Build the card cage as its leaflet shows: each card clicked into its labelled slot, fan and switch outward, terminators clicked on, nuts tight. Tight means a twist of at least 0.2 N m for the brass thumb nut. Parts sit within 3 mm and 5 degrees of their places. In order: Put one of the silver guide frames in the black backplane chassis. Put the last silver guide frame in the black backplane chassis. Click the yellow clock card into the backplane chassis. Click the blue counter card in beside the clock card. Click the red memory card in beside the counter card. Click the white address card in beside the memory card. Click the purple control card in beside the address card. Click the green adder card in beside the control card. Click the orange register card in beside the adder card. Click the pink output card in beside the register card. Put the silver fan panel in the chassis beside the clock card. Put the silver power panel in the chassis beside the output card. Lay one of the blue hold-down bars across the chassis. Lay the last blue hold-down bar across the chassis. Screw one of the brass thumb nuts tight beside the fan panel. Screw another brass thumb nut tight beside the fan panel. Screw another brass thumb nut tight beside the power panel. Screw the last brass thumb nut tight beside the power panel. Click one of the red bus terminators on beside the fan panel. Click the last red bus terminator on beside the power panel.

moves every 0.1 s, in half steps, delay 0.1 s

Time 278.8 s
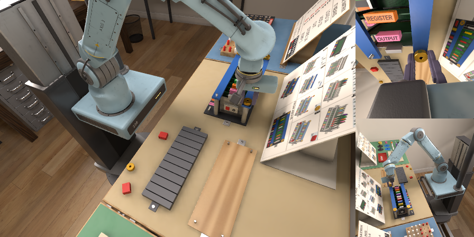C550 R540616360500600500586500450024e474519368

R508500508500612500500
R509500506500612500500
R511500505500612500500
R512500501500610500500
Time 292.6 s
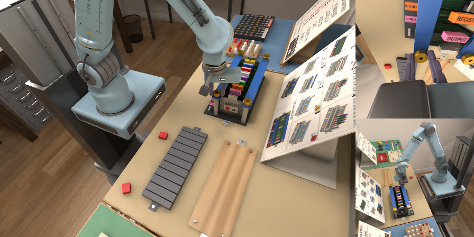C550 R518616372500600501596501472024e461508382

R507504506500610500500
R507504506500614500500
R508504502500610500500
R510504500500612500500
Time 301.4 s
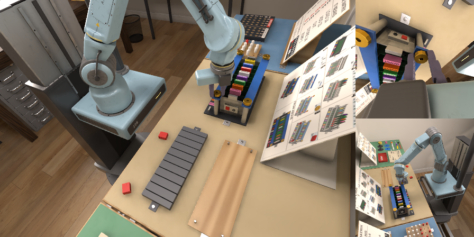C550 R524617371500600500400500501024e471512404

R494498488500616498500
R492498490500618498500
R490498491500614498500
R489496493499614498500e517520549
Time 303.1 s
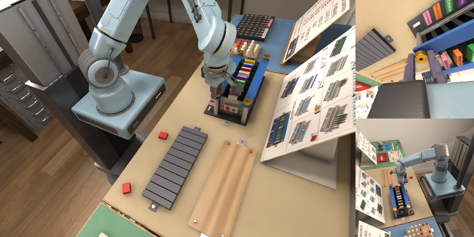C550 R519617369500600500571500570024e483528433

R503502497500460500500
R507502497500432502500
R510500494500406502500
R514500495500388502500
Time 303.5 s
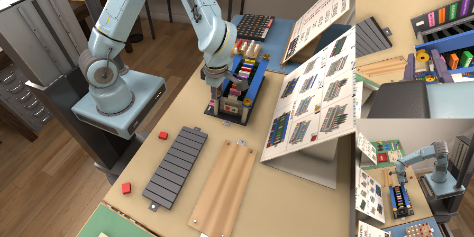C550 R519616368500600500548500587031e481524428

R515500499500384502500
R516500504500382502500
R515500506502384500500
R512500509502384500500
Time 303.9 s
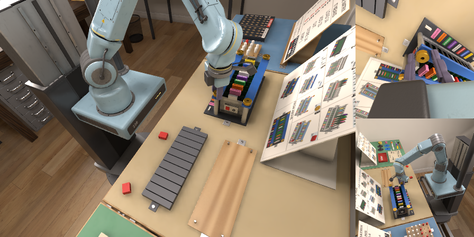C550 R522616368500600499464501593031e477517416

R510500511500382502500
R507500514500382502500
R505500515500386502500
R501500515500386500500
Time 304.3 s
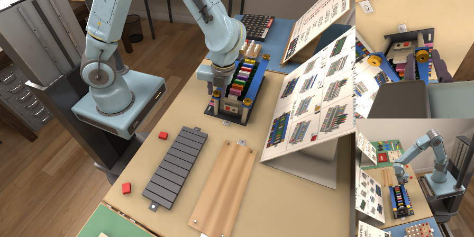C550 R524616370500600500405500530031e473513407

R496502516500386500500
R495500513500384502500
R493500513500382502500
R489500510500382502500
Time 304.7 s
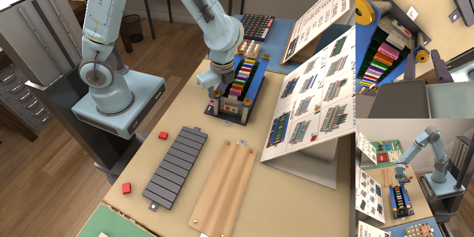C550 R524616373500600500416500446031e469511400

R486500507500386500500
R485500505500384500500e483492477
R484500500500384500500
R486500499500388502500
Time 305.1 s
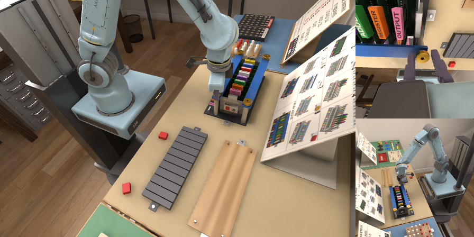C550 R521616375500600500500500400031e465508392

R487500495500388500500
R487500493500390500500
R490500489500394500500
R493500488500396500500
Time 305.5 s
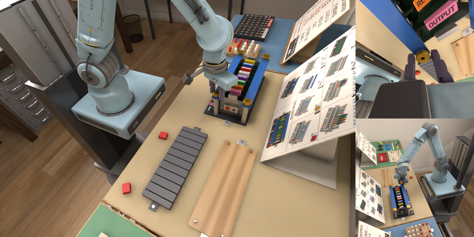C550 R518616374500600500568500427031e462508387

R495500486500394500500
R497500487500392500500
R501500486500394500500
R503500486500396500500e497504477
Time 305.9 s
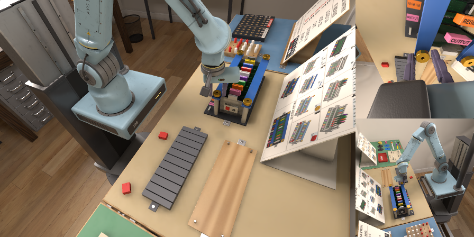C550 R517616370500600500600500509031e460508379

R505500489500404500500
R504500493500424500500
R503500495500452500500
R502500499500480500500
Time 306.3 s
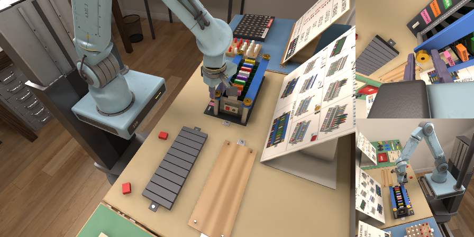C550 R518616368500600500576500564031e459509375

hold
hold
R502500500500502500469
R503500503500506500500
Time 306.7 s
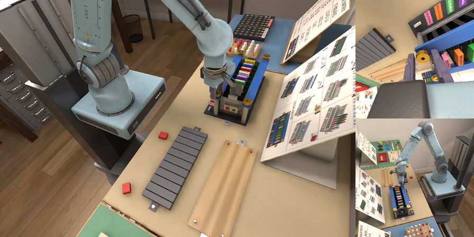C550 R518616368500600500570500571031e460509374

R501500504500528500500
R497500503500554500500
R496500507500582500500
R496500509500602500500
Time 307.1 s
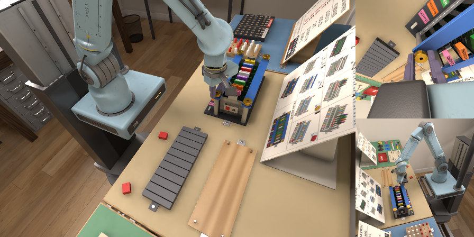C550 R518616370500600500592500539024e460509378

R498500510500608500500
R500500510500606500500
R502500511500608500500
R504500509500612498500
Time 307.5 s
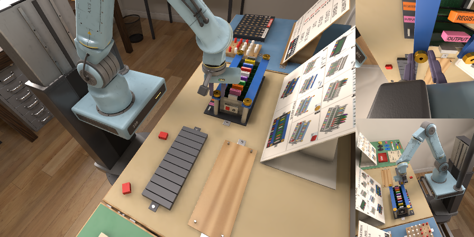C550 R518616372500600500595500469024e461508383

R506500508500610498500
R509500506500610500500
R509500504500612500500
R510500502500612500500
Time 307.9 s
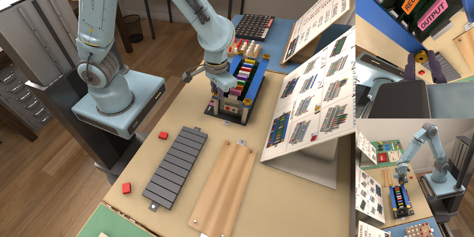C550 R520616374500600500530500405024e464508390

R510498500500614500500
R511498496500614500500
R512498494500616498500
R510498492500618498500e518508535
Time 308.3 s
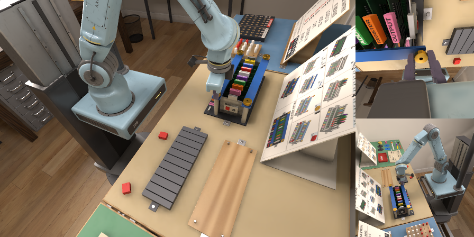C550 R522617373500600500446500416024e467510396

R509498490500618498500
R505498489500618500500
R503498488500616498500
R501498488500616498500
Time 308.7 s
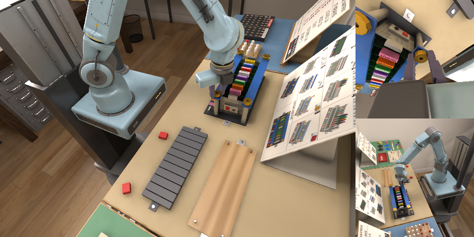C550 R524617371500600500401500490024e471512404

R499498487500614498500
R494498488500616498500
R492498490500616498500
R490496491499618498500
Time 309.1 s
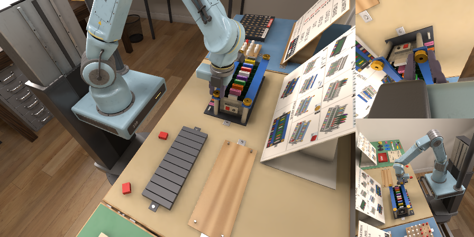C550 R523617369500600500429500570024e475515411

R489496493499618498500
R489496495499618498500
R488496499500618498500
R487496501499616498500
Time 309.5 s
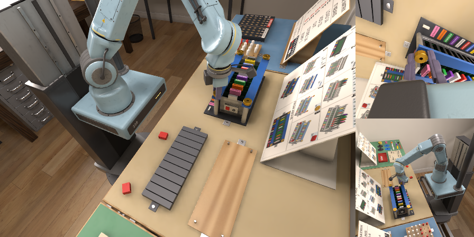C550 R520617368500600500511500599024e479520421

R489496504499606498500
R491496504499584498500
R495494503500556500500
R498494501500526500500
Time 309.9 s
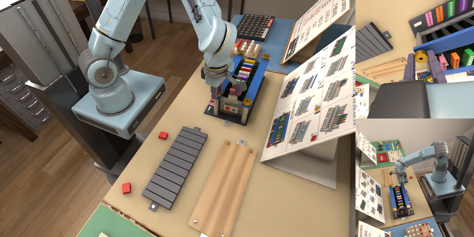C550 R519617369500600500566500575024e482525430

hold
hold
R499494498500498500510
R497494495500494500507
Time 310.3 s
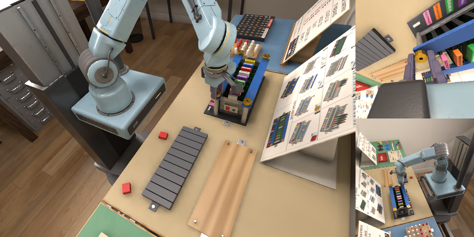C550 R519617369500600500571500571024e483526432

R499496494500472500500
R503502495500444500500
R509502496500416502500
R513500497500394502500
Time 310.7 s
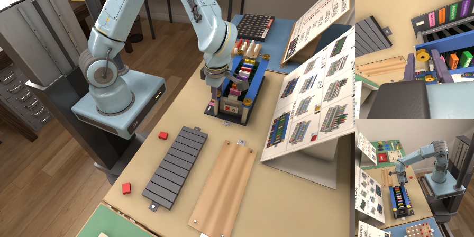C550 R519616368500600500547500589031e481523428

R515502497500386502500
R515500499500382502500
R515500506500382502500
R512500509502384500500
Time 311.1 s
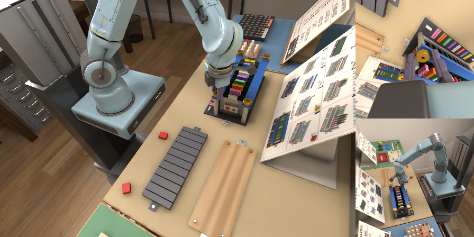C550 R522616368500600499462501592031e477517416

R510500511501386502500
R510500511500384502500
R507500514500384500500
R501500515500382500500e484490472
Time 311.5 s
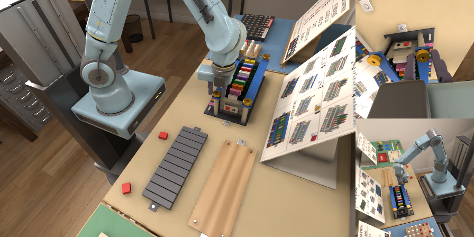C550 R525616370500600500404500528031e474513407

R496500516500386502500
R496500516500386502500
R493500513500382502500
R489500512500384500500
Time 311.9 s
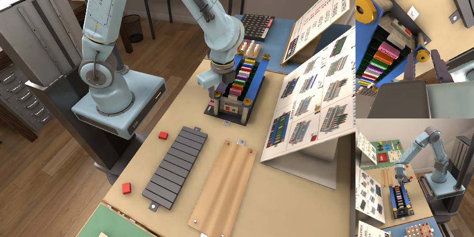C550 R524616373500600500424500435031e469510399

R488500509500382500500
R485500505500386502500
R485500501500388502500
R486500499500388500500
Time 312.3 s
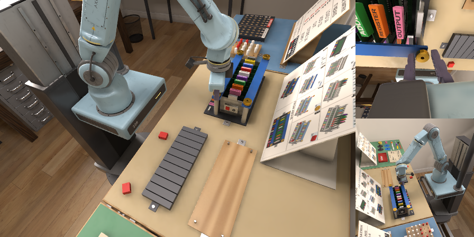C550 R521616375500600500491500400031e466509394

R486500497500388500500
R487500495500388500500
R488500491500392500500
R491500488500392500500e491498477
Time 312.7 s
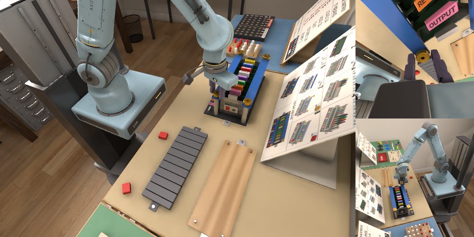C550 R518616374500600500569500428031e462508387

R495500486500394500500
R497500487500394500500
R499500487500396500500
R501500486500394500500
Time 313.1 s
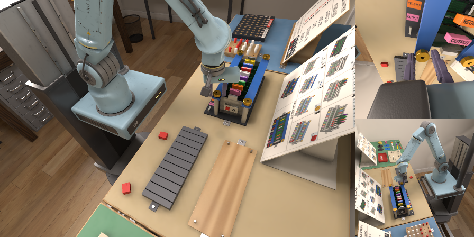C550 R517616371500600500600500500031e460508382

R503500486500398500500
R504500491500416500500
R505500495500438500500
R503502497500468500500
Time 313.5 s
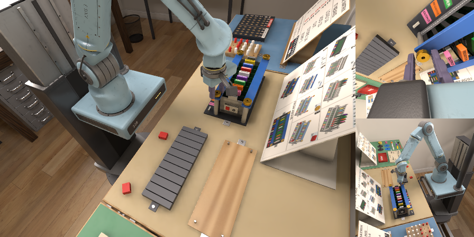C550 R518616368500600500577500564031e459509375

R500500498500490500500
hold
hold
R501500502500502500469
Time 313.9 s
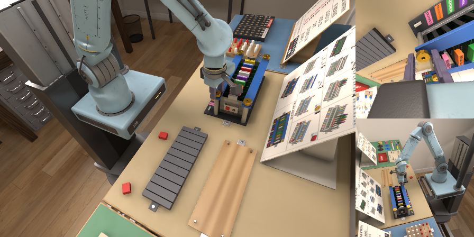C550 R518616368500600500570500571031e459509374

R503500505500506500500
R503500505500526500500
R499500504500552500500
R497500505500580500500
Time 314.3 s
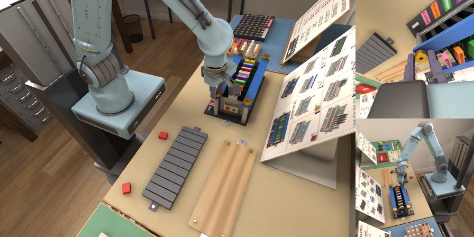C550 R518616369500600500583500556024e460509375

R496500509500602500500
R498500510500610500500
R500500510500612500500
R502500509500610500500
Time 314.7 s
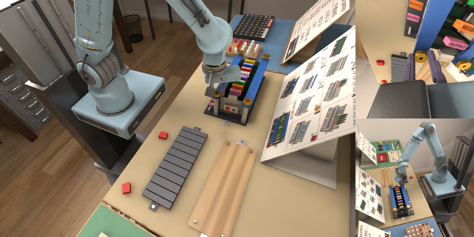C550 R518616371500600500599500489024e461508380

R504500509500610500500
R506500508500612500500e512500536
R507500506500610498500
R509500504500610500500
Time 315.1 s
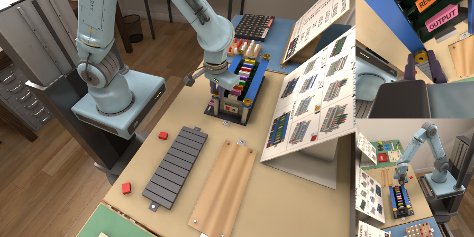C550 R519616373500600500558500419024e463508387

R510500502500612500500
R510500500500614500500
R511498498500612500500
R509498496500610500500
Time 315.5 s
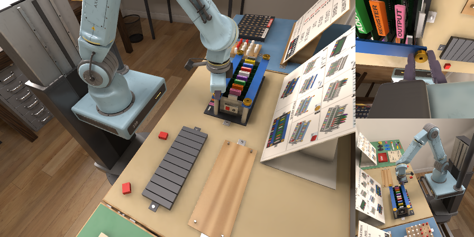C550 R522617374500600500467500406024e467509395

R508498494500610500500
R506498491500610498500
R506498491500612498500
R503498488500612498500
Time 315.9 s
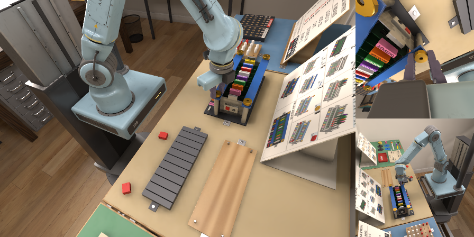C550 R524617372500600500407500462024e470511401

R501498488500610498500
R498498489500612498500e516512537
R496498489500612498500
R494498490500610498500
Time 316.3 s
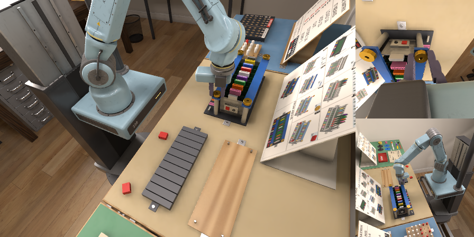C550 R523617370500600500406500534024e473513406

R494498492500612498500
R491496494499610498500
R491496496499612498500
R490496498499610498500
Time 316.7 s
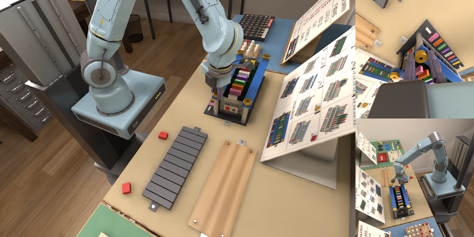C550 R522617368500600500464500593024e476516414

R490496500499608498500
R491496502499602498500
R491496502499594498500
R493496504499590498500
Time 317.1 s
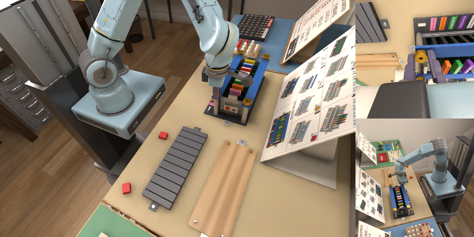C550 R519617369500600500541500591024e480522425

R495496505499588498500
R495494505499580498500
R497494505500570498500
R497494503500556500500e523548542
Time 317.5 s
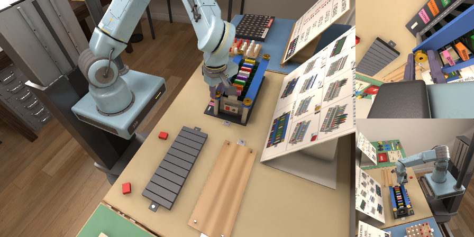C550 R518617370500600500587500549024e484529435

R497494503500544500500e526558545
R500494502498524500500
hold
R500494500500504500500
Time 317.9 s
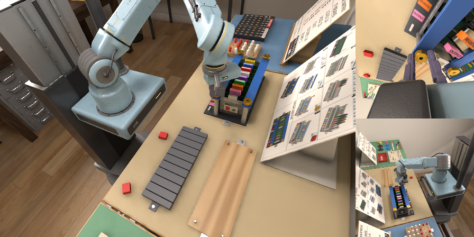C550 R518617371500600500597500526024e489539443

hold
hold
R500496498500502498510
R500496498500500498507
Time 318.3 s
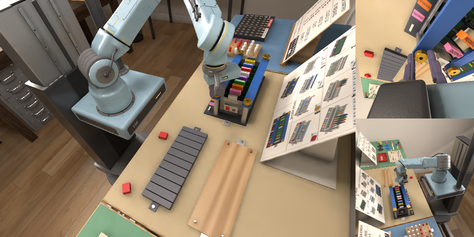C550 R518617371500600500597500525024e489539443

R500496500500500500500
hold
R500498500
R498496500e501504504
